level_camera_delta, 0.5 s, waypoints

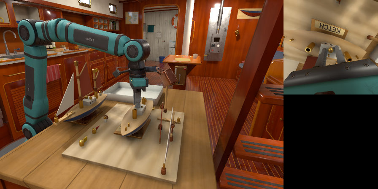R -16 286 659, 0 100 0, -23 0 97, 28. Base. Camera 1224, 1 35 94, 100 -2 0

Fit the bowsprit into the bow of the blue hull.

R536466511500516500503 B500500500
